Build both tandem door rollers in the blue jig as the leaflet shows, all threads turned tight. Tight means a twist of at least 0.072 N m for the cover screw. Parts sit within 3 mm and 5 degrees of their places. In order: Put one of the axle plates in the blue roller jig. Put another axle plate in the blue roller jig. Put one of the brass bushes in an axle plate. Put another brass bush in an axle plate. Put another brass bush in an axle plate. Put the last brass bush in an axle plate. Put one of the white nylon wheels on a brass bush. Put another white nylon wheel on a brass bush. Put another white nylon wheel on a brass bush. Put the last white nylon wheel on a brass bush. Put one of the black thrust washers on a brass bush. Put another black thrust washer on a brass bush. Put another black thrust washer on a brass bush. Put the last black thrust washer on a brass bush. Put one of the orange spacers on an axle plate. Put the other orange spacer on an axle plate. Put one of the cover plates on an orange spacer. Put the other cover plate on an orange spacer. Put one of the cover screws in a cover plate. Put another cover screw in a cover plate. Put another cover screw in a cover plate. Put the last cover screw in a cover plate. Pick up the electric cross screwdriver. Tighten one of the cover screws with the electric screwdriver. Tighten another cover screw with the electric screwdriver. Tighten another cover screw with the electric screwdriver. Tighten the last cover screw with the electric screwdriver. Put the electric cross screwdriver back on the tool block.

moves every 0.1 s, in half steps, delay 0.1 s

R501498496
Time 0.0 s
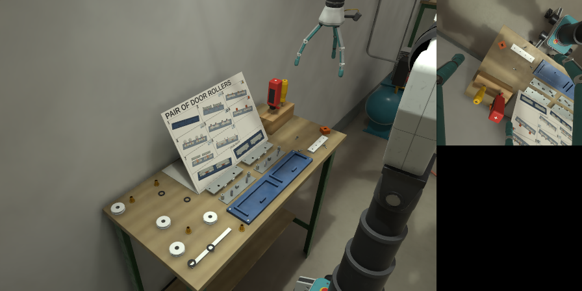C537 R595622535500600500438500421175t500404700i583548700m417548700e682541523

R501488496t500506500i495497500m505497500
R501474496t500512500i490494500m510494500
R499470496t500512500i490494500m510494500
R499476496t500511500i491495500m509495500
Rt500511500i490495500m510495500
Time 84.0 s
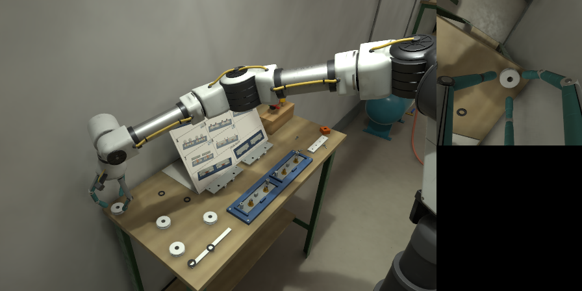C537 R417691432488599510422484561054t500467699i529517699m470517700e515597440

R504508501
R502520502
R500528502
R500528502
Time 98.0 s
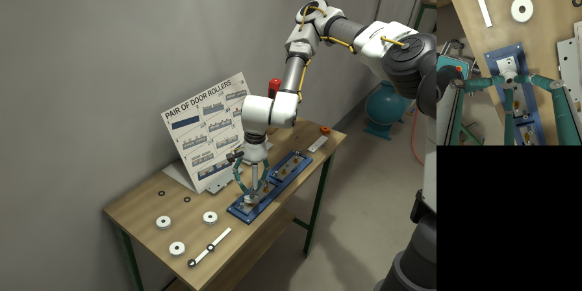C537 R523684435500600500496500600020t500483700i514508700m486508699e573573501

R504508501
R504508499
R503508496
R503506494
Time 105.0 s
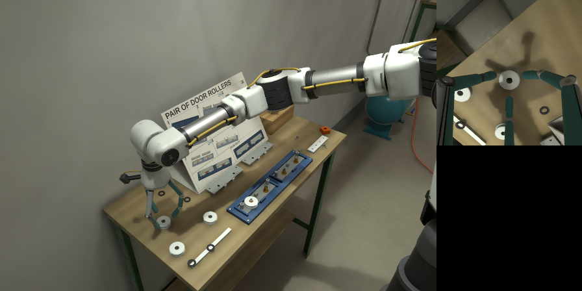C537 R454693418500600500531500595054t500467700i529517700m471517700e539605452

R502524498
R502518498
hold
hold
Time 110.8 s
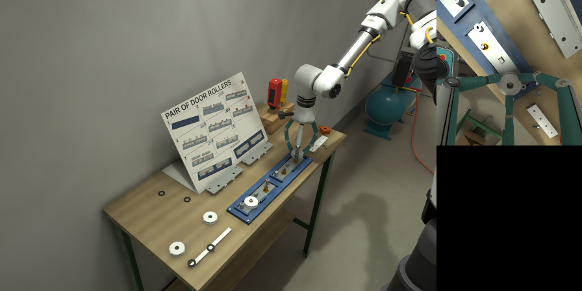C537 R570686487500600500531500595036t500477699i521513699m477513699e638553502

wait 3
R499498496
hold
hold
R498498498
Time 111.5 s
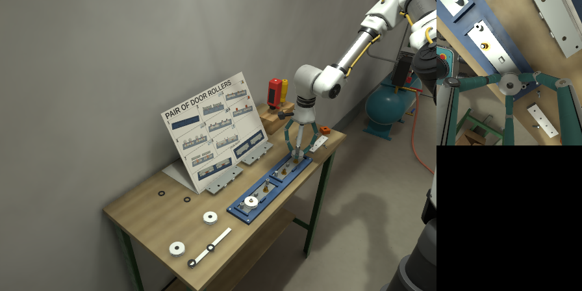C537 R570686487500600500531500595036t500477699i521513699m477513699e637553502

hold
R500498498
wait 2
R503500496
R503506496
R501510496
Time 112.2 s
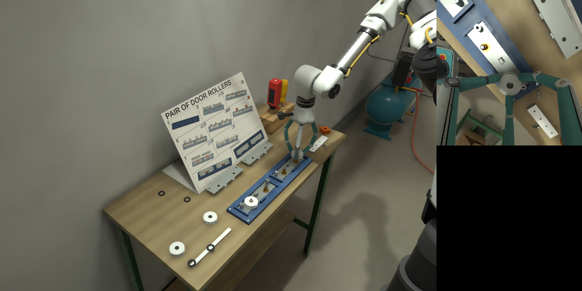C537 R569686487500600500531500595036t500477699i521513699m477513699e637553502

R500512498t499509498i486494496m516491495
R500512498
R500512498
R500512498
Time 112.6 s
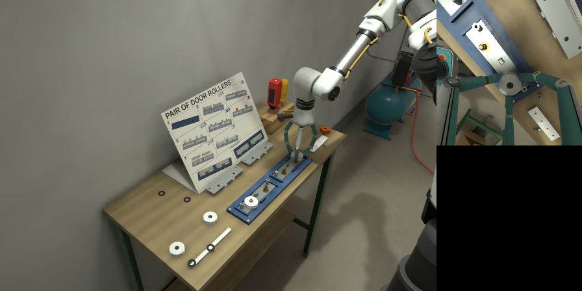C537 R569689487500600500531500595036t500477699i521513699m477513699e636554502

R500514498
R501516496
R501518496
R500516498
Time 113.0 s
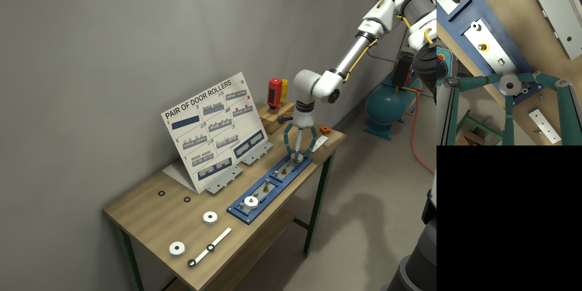C537 R569691487500600500531500595036t500477699i521513699m477513699e635555503

R502512498
R502510498
hold
hold
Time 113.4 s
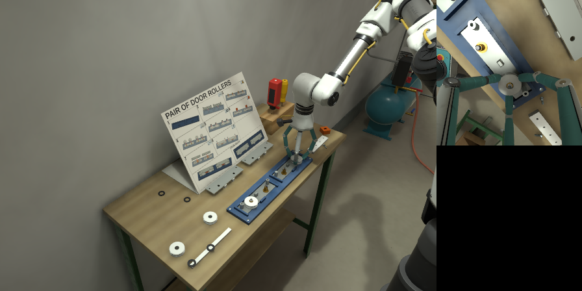C537 R569693487500600500531500595036t500477699i521513699m477513699e634557503

hold
Rt499507498i490495497m513494496
Rt500502499i497498499m504498499
Rt500499500i501500500m499500500
Rt500499500i501501500m499500500
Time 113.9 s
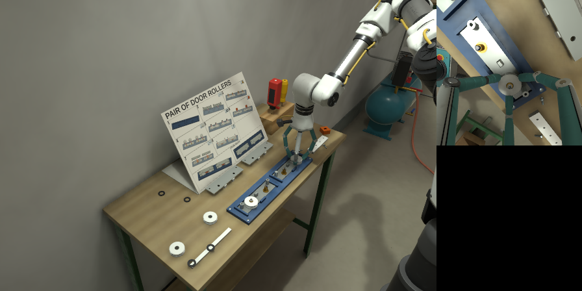C537 R569693487500600500531500595037t500476699i521513699m477513699e634557503

Rt500498500i501501500m499501500
Rt500498500i502501500m498501500
Rt500494500i504503500m495503500
Rt500493500i505503500
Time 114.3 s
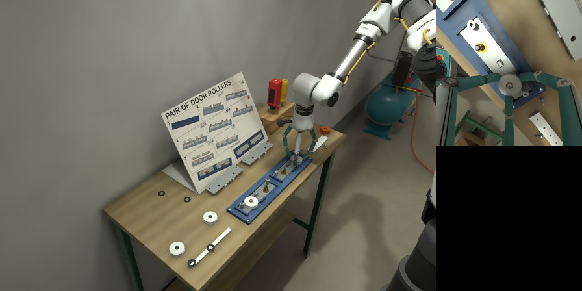C537 R569693487500600500531500595042t500474699i523514699m475514700e634557503

Ri504502500m498502500
hold
R501494496i501500500
R499478494i501500500
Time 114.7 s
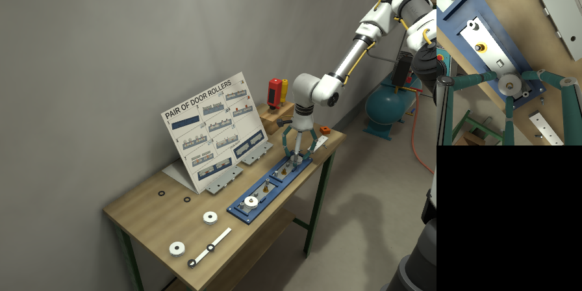C537 R569693487500600500531500595053t500467699i528517699m471517700e634557503

R492460489
R467454465
R438458439
R413470417
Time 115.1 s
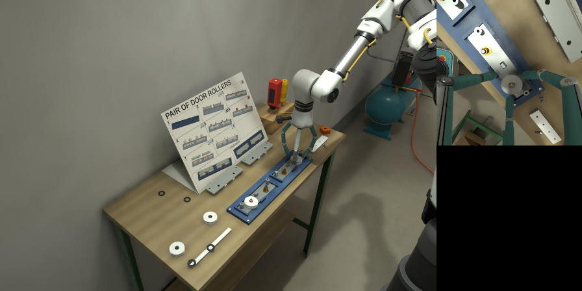C537 R567688484500600500531500595054t500467699i529517699m471517700e635556503

R399478404
R395484400
R394486398
R394488398
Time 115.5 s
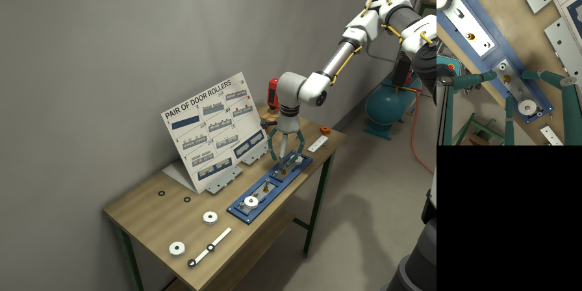C537 R552685470500600500531500595054t500467699i529517699m471517700e625565505

R392490397
R392494397
R392494395
R394496396e378578464
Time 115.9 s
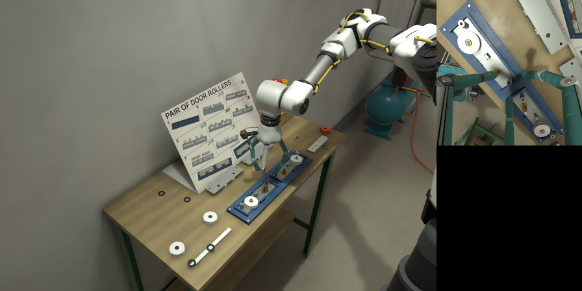C537 R535684455501600500531500595054t500467699i529517699m471517700e608580505

R394496396
R394498396
R394500398
R394500398
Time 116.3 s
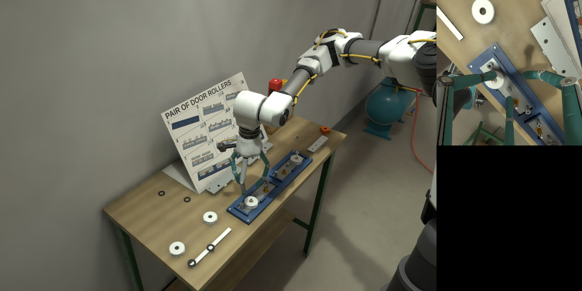C537 R518684440501600500531500595054t500467699i529517699m471517700e588593498

R394502398
R392502395
R394506396e393536414
R394506396e396528408
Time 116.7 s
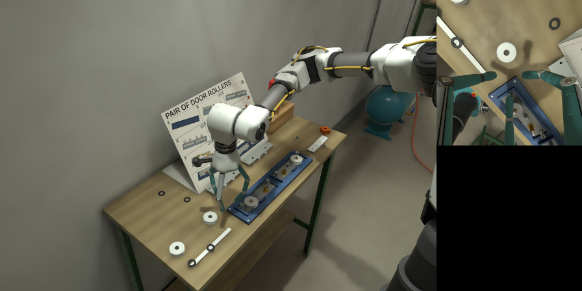C537 R501685424501600500531500595054t500467699i529517699m471517700e570602487

R394506396e401522403
R394504398e408520398
R396506398e413518390
R397506400e421512390
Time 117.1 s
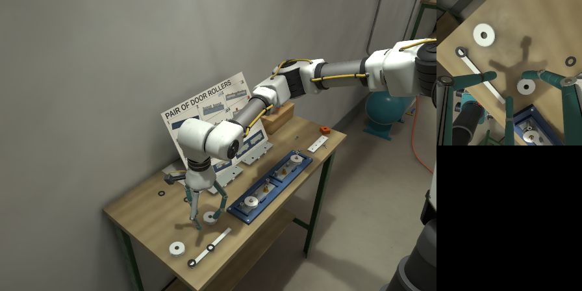C537 R484687409501600500531500595054t500467699i529517699m471517700e553606471

R405508405e427504390
R426514427e448506412
R451522450
R475518474
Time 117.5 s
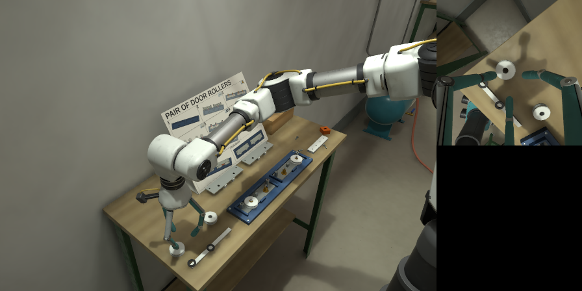C537 R469689395501600500531500595054t500467699i529517699m471517700e541607454

hold
hold
hold
hold
R502498498
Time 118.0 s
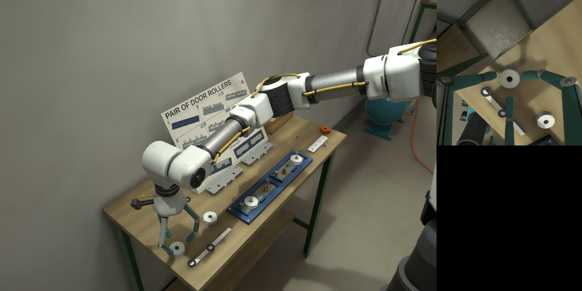C537 R467691393500600500531500595054t500467699i529517699m471517700e539609450

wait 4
R502510500
R502522502500500502500
R502530502
R502530502
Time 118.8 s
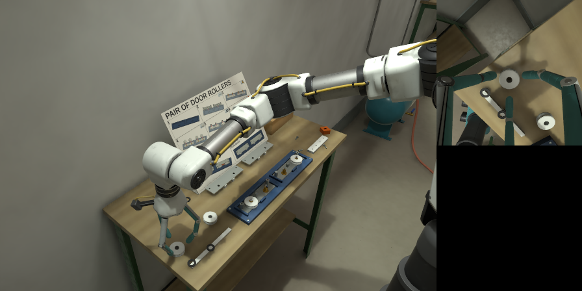C537 R467692394500600500531500595054t500467699i529517699m471517700e539609450

R502526500
R502518498
hold
hold
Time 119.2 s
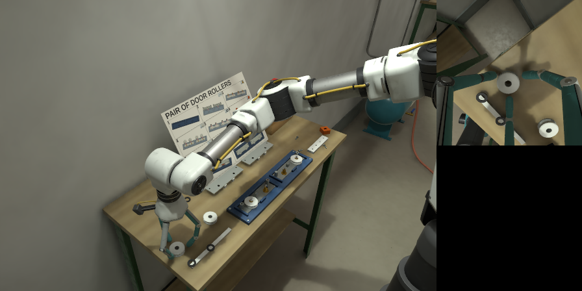C537 R467697394500600500531500595054t500467699i529517699m471517700e540611449

R502500498
hold
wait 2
Rt500502500i498499500m502498500
Rt500504500i496498500m504497500
